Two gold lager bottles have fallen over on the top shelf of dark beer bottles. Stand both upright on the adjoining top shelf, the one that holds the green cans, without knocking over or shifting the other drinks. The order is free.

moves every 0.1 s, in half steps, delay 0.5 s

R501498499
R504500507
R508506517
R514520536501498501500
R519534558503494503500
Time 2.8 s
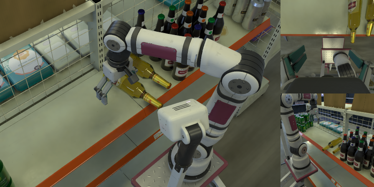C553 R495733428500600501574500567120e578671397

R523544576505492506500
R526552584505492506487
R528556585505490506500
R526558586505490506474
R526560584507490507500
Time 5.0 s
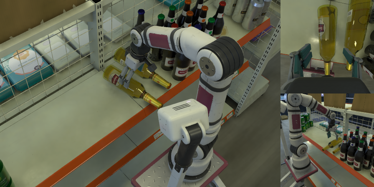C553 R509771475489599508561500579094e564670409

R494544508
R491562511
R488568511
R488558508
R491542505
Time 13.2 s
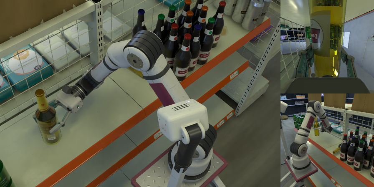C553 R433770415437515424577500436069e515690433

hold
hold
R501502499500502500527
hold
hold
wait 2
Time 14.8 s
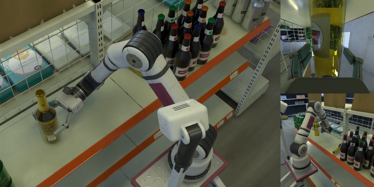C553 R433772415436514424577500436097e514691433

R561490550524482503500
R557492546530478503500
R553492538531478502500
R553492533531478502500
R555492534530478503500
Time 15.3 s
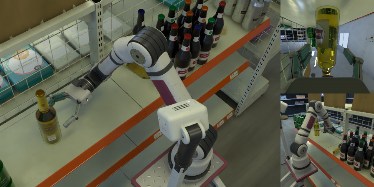C553 R442770425438517423578503438097e518690436

R555492534530478503500
R555492531530478503500
R555492531530478503500
R555492534530478503500
R553492536532478503500
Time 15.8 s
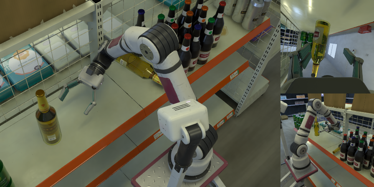C553 R458769438455539420589521460097e526685436

R552494537531478502500
R552494537530478503500
R550496538530478503500
R550494541531478502500
R549494542531478502500
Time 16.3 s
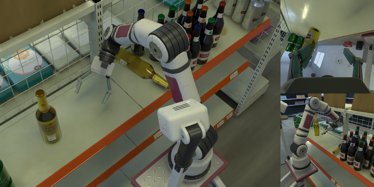C553 R472768447468558425594531483097e532682434

R549494542530480503500
R547496544530480503500
R546496545531478502500
R546496545531478502500
R544496546530478503500
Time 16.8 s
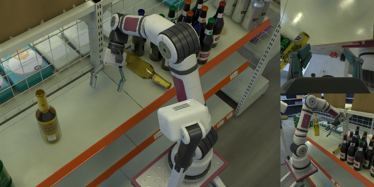C553 R485767458480577439593534512097e539678430

R543496548530478503500
R543496548531480502500
R541496549531480502500
R540496550530480503500
R538496552531478505500
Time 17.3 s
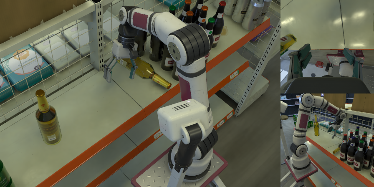C553 R498766470488591460587529540097e545675426

R537498553532478503500
R535500554531480502500
R535502557527482503500
R535506557524484503500
R527512543
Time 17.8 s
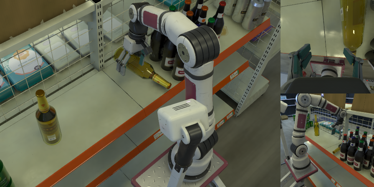C553 R509766485491598485576517563097e551673422

R516514524506498500500
R508508512
hold
hold
hold
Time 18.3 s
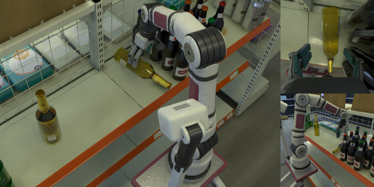C553 R518768500489599507563501578097e555672420

hold
hold
R497498497
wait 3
R500508500
R497524503
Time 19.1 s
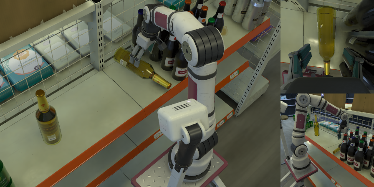C553 R519770502489599509563500578097e555673422

R491546505
R488564508e463514530
R490568509
R491562508
R494544505
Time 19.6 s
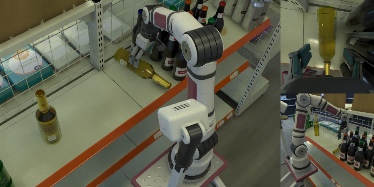C553 R518773502489599509563500578097e553673423

R496526501
R500510500
hold
hold
R500496497500500500460
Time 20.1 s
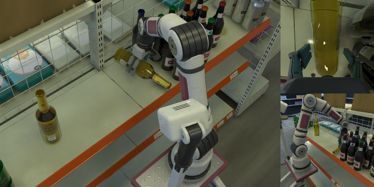C553 R516789505489599508563500578097e546676431

R501496499500500500460
R501496499500500500460
hold
hold
hold
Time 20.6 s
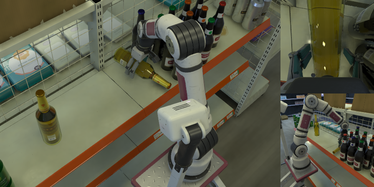C553 R515792505489599509563500578096e544678433

R503482497
R504462496
R506430495
R509404492
R510414493
R507444496
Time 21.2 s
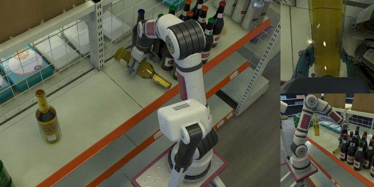C553 R515792505489599508563500578069e544678433

R501472499501500501500
R501484499
hold
hold
hold
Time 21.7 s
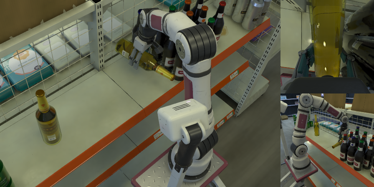C553 R517775503490599508563500578069e550674425

R496486487
R487482474497502500500
R478478458489508499500
R475478448477516499500
R473478446472520498500
R472478450472520498500
R472480450469522498500
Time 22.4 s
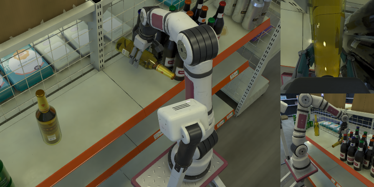C553 R516773502489599508563500578069e552673423

R471480453469522498500
R471480453469522498500
R471480453469520498500
R470480454469520498500
R469480456469522498500
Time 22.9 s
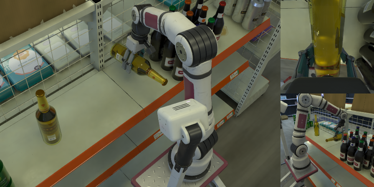C553 R510770490491599490574513566069e550674423

R469482456469522498500
R467482457470522497500
R466482456469522498500
R466480456469522498500
R466482458469522498500
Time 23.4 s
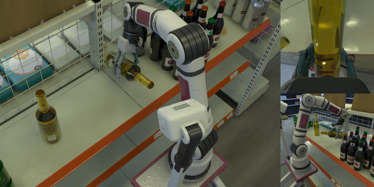C553 R501767477489592463586527543069e545676427

R464484460469520498500
R464484460469522498500
R464484460470522497500
R463484461470522497500e481506503
R461484462469522498500
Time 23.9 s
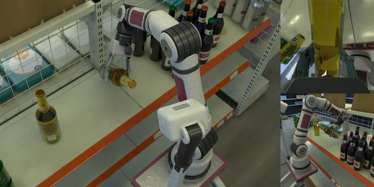C553 R491764465481579441593533515069e540678431

R461486462469522498500
R462486464470522500500
R461486465472522498500
R458486465470522497500
R458488465469522498500
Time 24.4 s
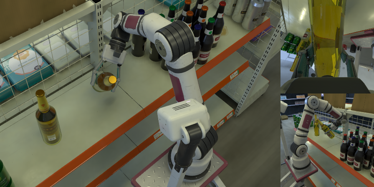C553 R481762454470560426594530486069e536680434

R458490468469522498500
R459494469470522497500
R459500469470520497500
R463510471476518497500
R469518477483514499500
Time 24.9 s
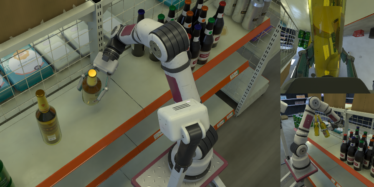C553 R469760444454538420589520459069e532682435

R480524483492508500500
R489526488
R497522494499500499500
R501518499
R503514500
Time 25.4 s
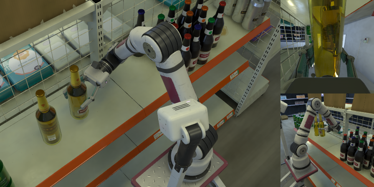C553 R457762436439517422579503439069e527685436

R503508500
R503502500501500501500
hold
hold
R504504499501500501527
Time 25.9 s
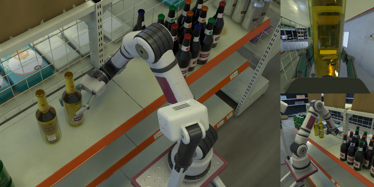C553 R453770434437514424577500436069e522689440

hold
hold
R501498499
R503498500500500500500
R508496506
R515494514
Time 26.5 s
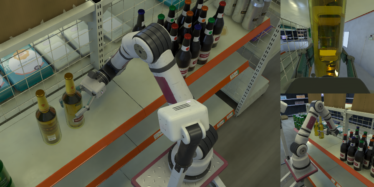C553 R453771434437514424577500436074e521690440

R528490529
R543484539e515496508
R556470544
R560458537
R557450524
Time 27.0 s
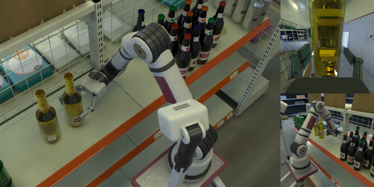C553 R454772434437514424577500436097e521690441

R546452510
R530462500
R519474497
R509486498
hold
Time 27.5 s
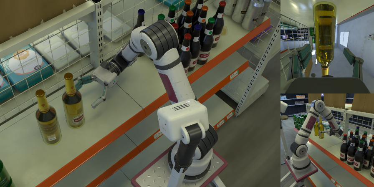C553 R466766444436514424577500436097e527687442

hold
hold
hold
hold
hold
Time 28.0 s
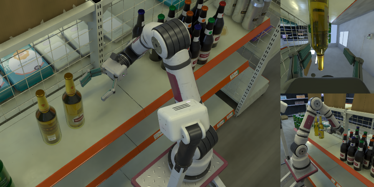C553 R473758445437514424577500436097e534683439

hold
hold
hold
hold
hold
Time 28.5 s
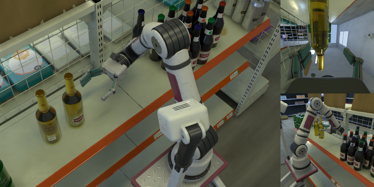C553 R473758445437514424577500436097e534683439

hold
hold
hold
hold
hold
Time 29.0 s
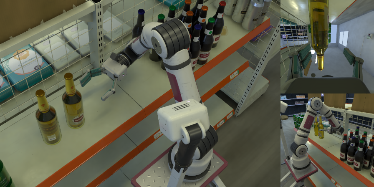C553 R473758445437514424577500436097e534683439

done
